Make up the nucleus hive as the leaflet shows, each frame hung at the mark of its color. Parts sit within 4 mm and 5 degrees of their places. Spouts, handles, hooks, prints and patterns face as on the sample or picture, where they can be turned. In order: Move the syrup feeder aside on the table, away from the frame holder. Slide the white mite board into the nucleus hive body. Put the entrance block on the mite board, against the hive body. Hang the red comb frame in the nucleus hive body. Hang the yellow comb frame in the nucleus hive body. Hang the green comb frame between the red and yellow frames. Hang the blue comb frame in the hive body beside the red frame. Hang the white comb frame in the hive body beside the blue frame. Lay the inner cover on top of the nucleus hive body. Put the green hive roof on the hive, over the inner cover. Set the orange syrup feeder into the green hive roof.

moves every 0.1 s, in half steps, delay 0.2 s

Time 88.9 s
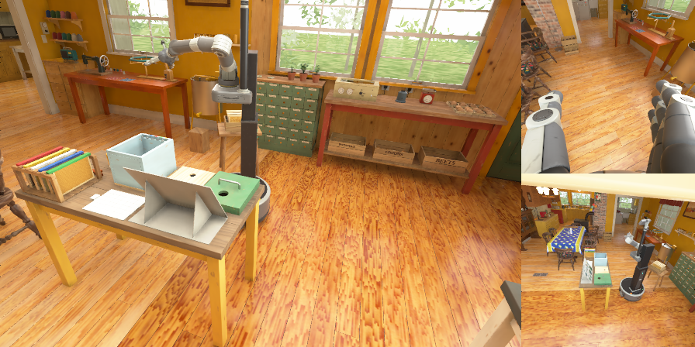C529 R321577778431545556565505575152t500408676i530590678m500590678r470590678e448535684

B523502581
B523502581
B522502581
B522502581
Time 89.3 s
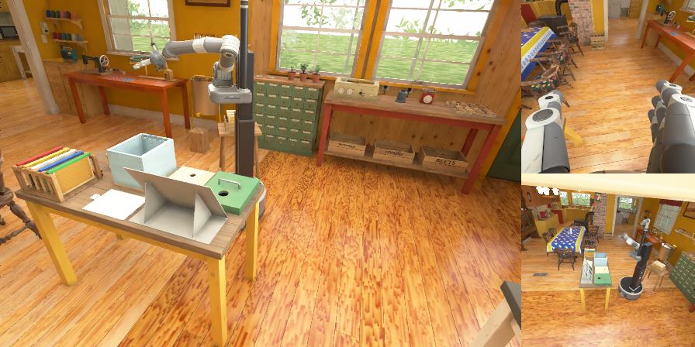C529 R314577746420545540547506588152t500408676i530590678m500590678r470590678e460535682

B522502579
B521502577
B520502574
B520502571
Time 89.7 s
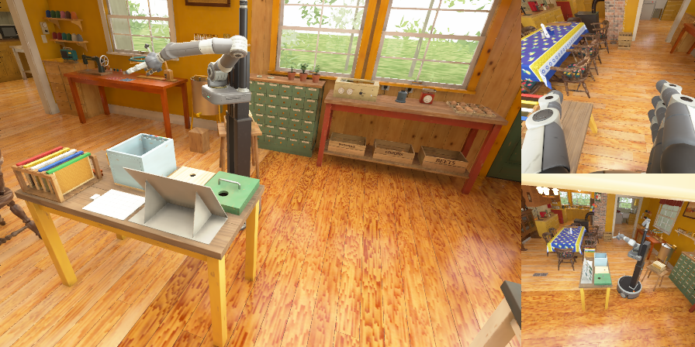C529 R315577703412545516521505598152t500408676i530590678m500590678r470590678e472535682

B519502567
B517502563
B516502559
B515502554
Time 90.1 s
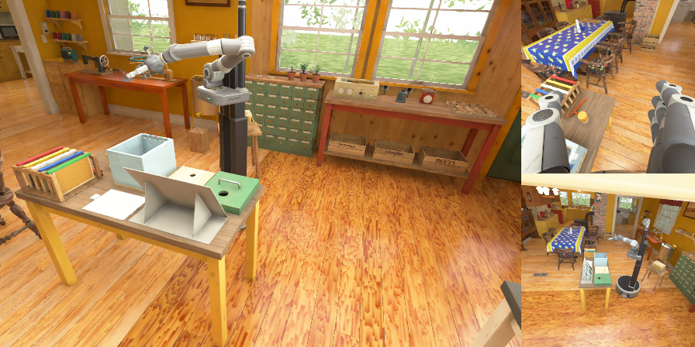C529 R324577672411545497499505600152t500408676i530590678m500590678r470590678e482535685

R498500501 B513502549
B511502543
B510501538
B509501532
